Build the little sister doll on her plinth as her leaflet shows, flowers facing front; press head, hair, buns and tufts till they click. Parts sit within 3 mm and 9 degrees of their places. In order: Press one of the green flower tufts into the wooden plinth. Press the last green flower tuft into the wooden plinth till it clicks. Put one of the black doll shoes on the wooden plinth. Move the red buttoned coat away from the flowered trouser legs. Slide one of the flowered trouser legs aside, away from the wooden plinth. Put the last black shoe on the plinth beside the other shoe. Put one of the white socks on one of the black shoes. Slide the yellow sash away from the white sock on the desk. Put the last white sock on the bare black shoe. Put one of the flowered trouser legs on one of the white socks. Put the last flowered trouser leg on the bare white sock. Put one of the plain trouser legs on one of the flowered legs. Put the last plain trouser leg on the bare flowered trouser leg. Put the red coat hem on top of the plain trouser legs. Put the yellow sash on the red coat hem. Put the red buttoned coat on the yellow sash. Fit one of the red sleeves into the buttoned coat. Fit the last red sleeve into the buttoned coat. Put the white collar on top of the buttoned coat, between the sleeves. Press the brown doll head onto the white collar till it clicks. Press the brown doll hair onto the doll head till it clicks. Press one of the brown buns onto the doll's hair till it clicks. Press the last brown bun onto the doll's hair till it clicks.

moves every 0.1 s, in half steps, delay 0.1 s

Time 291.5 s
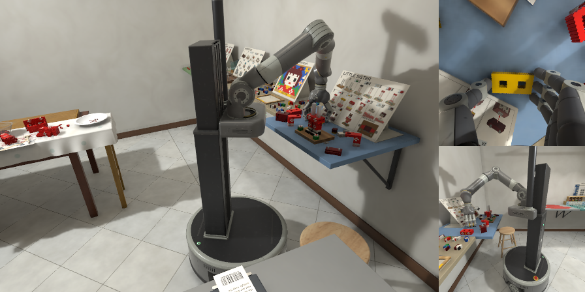C527 R636655632500600501421499562083t500447676i530552678m500554678r470551678e601533557

Rm500494500
R500500500
R500498500
R500494500
R500488500
R500482500
R498478499
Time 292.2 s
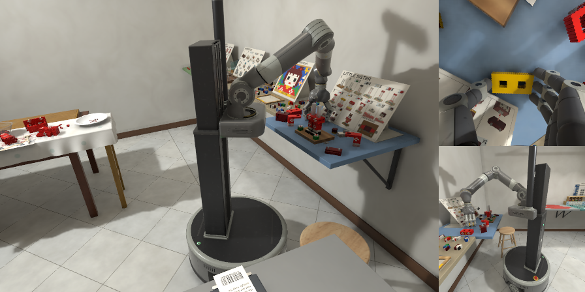C527 R636654632500600500421500562083t500447676i530552678m500554678r470551678e600532556

R499470497
R499460493500502500500
R495454478500508500500
R490450462500512500500
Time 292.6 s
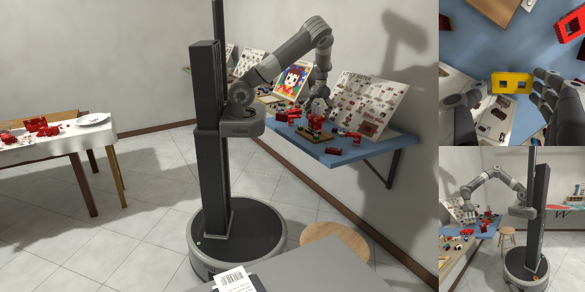C527 R635648632500600500422500562083t500447676i530552678m500554678r470551678e597528555

R487444449500516500500e458460459
R485440444499518502500e451458456
R484438441499518502500e444454459
R483438440499518502500e440454464
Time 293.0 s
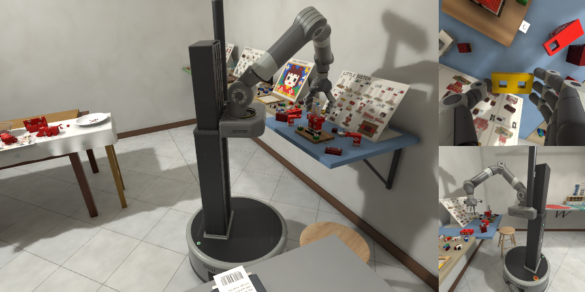C527 R633635621500600501430500571083t500447676i530552678m500553678r470551678e587519547

R483440440499520502500e435456468
R483440440499520502500e433458474
R482440442499522502500e428458478
R480440441499524502500e426460483
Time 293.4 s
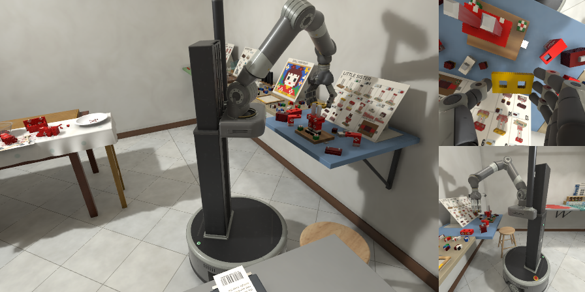C527 R629622608500600501441500581083t500447676i530552678m500553678r470551678e573509539

R476440441499526502500e418462491
R472444444499526502500e411462503
R471456450499520502500e412462524
R475468456499512502500e417464546
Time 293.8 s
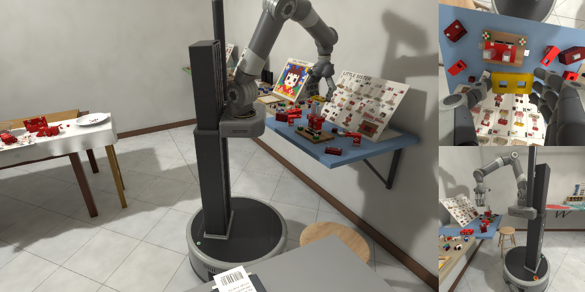C527 R624609596501600501457500590083t500447676i530552678m500553678r470551678e554500538

R476474459499508502500e419468565
R477488462e439480548
R476508463e468494506
R486520473e493502488
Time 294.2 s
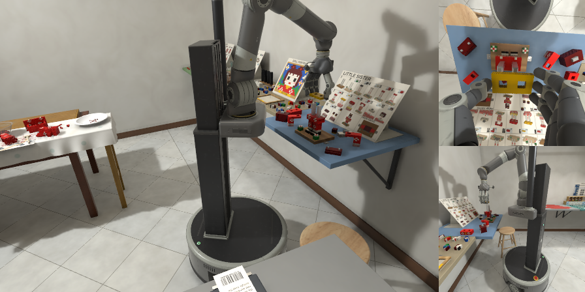C527 R618604587501600501463500593083t500447676i530552678m500553678r470551678e536493549

R495524488
R497516501
R499506502
hold
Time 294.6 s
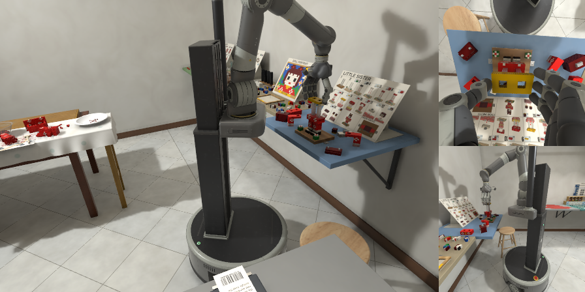C527 R616608584500600501463499593083t500447676i530552678m500553678r470551678e536493547

hold
R501506498501502498500
R502512496502504496500
R501516498
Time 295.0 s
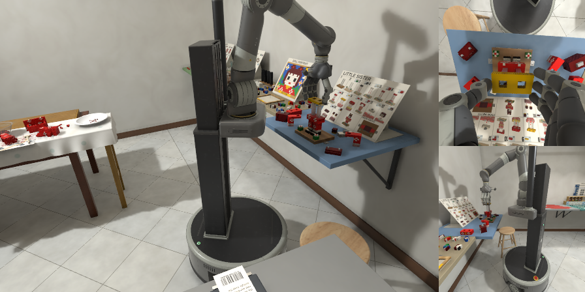C527 R616609583500600501464499593083t500447676i530552678m500553678r470551678e536493547

R500518500
R500520500
R501526498
R500540500
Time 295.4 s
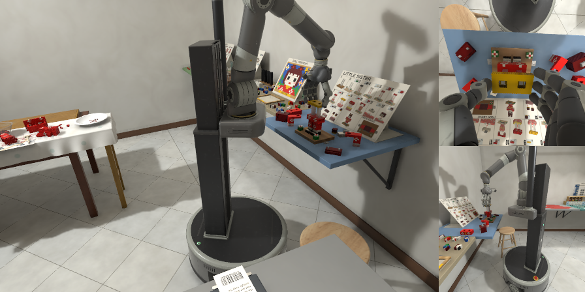C527 R616613583501600501465499594083t500447676i530552678m500553678r470551678e538494545

R500552500
R500548500
R500536500
R498524499
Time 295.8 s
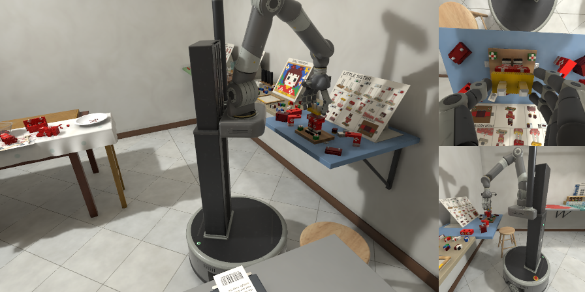C527 R616623583501600501465499594083t500447676i530552678m500553678r470551678e546497540

R498516499
R500508500
hold
hold
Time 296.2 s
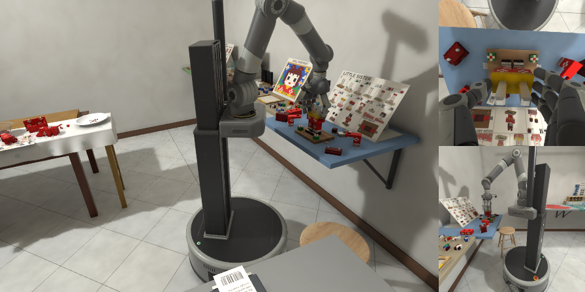C527 R616627583501600501465499594083t500447676i530552678m500553678r470551678e549498539

hold
R500500500t500503500i500498500m500497500r500499500
Rt500501500i500499500m500499500r500499500
Rt500498500i500502500m500502500r500502500
Rt500497500i500503500m500503500r500503500
Rt500496500i500505500m500504500r500505500
Rt500492500i500508500m500508500r500508500
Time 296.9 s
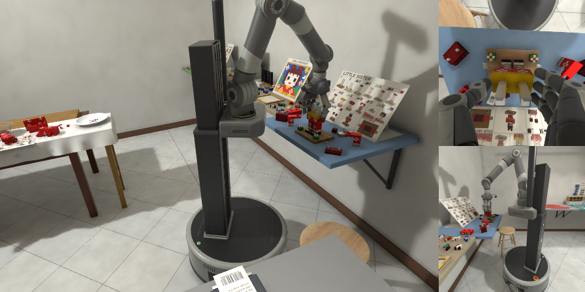C527 R616627583501600501465499594087t500445676i530554678m500556678r470553678e549498539

Rt500484500i500515500m500515500r500516500
Rt500480500i500518500m500518500r500519500
Rt500487500m500512500
Rt500491499
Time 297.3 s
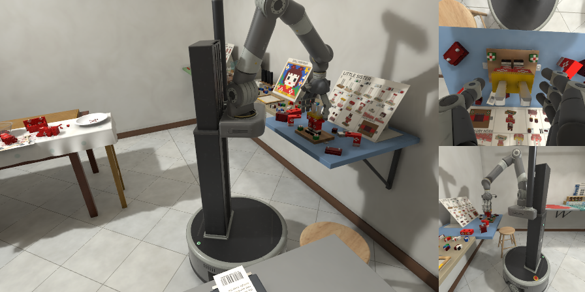C527 R616627583501600501465499594121t500428676i530571679m500572679r470571679e549498539

Rt500496500
hold
Rt500498500
hold
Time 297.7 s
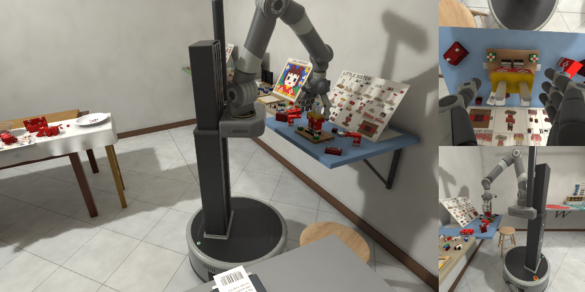C527 R616627583502600501465499594128t500423676i530575678m500575679r470574678e549498539

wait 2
R500490500
R500472500
R493464510500510500500
R477466529501530503500
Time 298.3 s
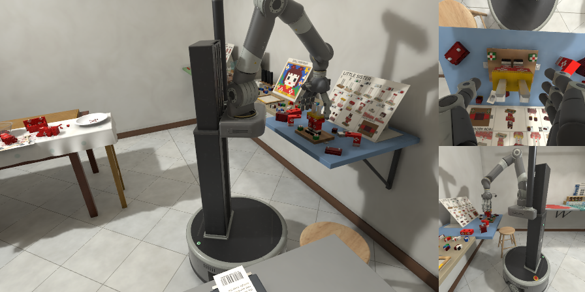C527 R616624583502600501465499594129t500423676i530575678m500575679r470575678e547497540

R468478547504548504500
R463494557504560506500
R465508565504560506500
R474512574504554504500
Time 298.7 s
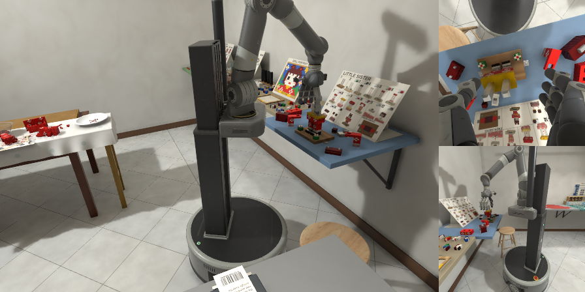C527 R610619592500600503498497600129t500423676i530575678m500575679r470575678e540494550

R484514577503550504500
R492516579501544503500e565518490
R499518584500540500500e580526488
R503518589500538500500e587532496
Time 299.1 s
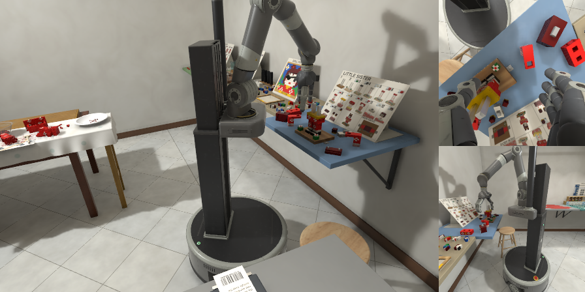C527 R606622609499600504536497593129t500423676i530575678m500575679r470575678e548496551

R507520595500538500500e597540508
R509522598501538498500e593544524
R510522597501536498500e572540544
R509522596503536499500e553534560
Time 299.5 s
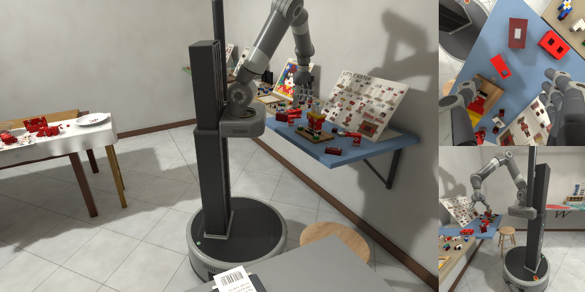C527 R608627630499600503562498579129t500423676i530575678m500575679r470575678e569504554

R509528600504540500500e550536567
R510536603507544504500
R509542600510546507500
R507542590512542508500
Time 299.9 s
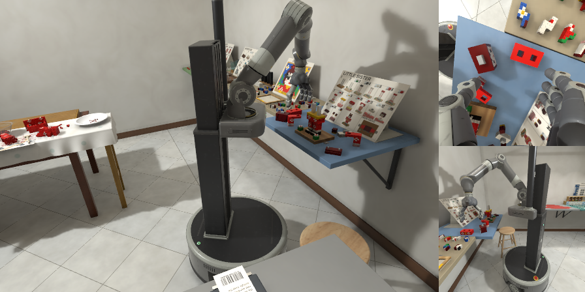C527 R609634652499600505583498556129t500423676i530575678m500575679r470575678e582514569

R504540560508528506500
R502536528505514503500
R501520507
R501506498
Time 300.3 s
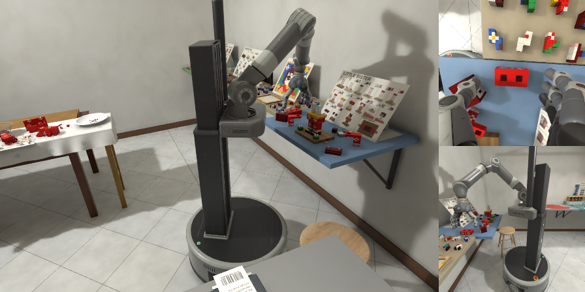C527 R610643666495599510593501536129t500423676i530575678m500575679r470575678e589522579

hold
hold
hold
hold
hold
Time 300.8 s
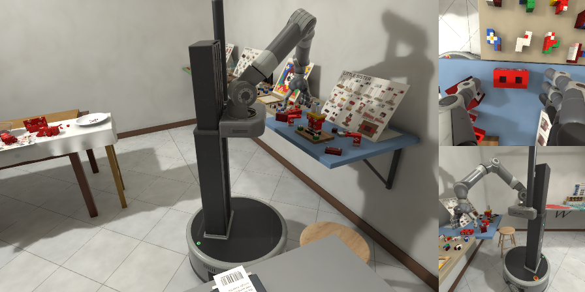C527 R610644666496599511593500536129t500423676i530575678m500575679r470575678e589522579

R501498498
hold
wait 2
R499520502t500508500i500493500m500494500r500494500
R497540501t500513500i500489500m500489500r500489500
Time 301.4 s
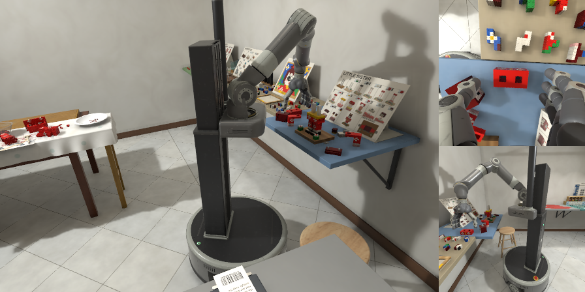C527 R610644666496599511593500536129t500423676i530575678m500575679r470575678e589522578

R499544502i500489500m500489500r500489500
R500536500i500489500m500489500r500489500
R500520500t500504500i500489500m500489500r500489500
R498508499t500505500i500489500m500489500r500489500
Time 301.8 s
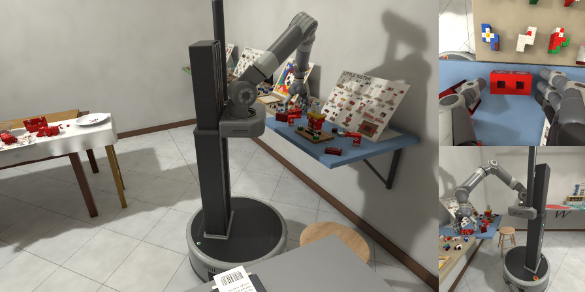C527 R610652666495599511593500536105t500434676i530562678m500563679r470563678e592526581

Rt500507500i500489500m500489500r500489500
Rt500509500i500495500m500496500r500495500
Rt500509500i500496500m500495500r500495500
Rt500510500
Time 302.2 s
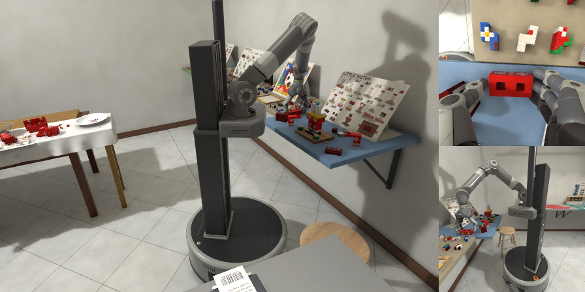C527 R610653666496599511593500536087t500440676i530550678m500551679r470550678e592526581

Rt500499500m500498500r500498500
Rt500505500i500495499m500494499r500496499
Rt500511499i500492499m500491499r500492499
Rt500514499
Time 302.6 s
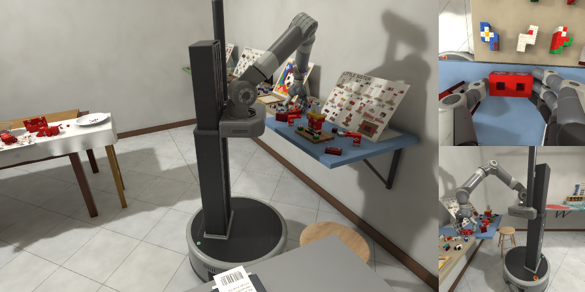C527 R610653666496599511593500536083t500443676i530548678m500550678r470548678e592526581

R500492500t500517498i500491499m500489499r500491499
R501480498t500517499m500488499r500490499
R502452492500496500500e490480475
R501426480500488500500
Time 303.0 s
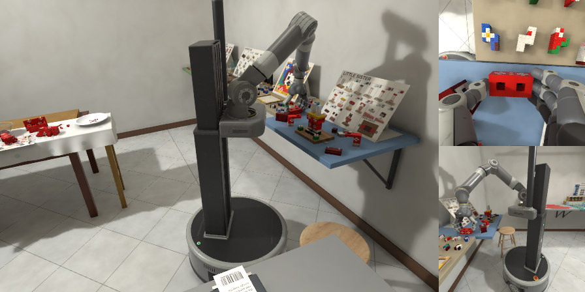C527 R610650666496599511593500536082t500444676i530547678m500550678r470547678e591525581

R502418450499466497500
R502424419497444496500
R505428400497436496500
R505430395499434497500e462464410
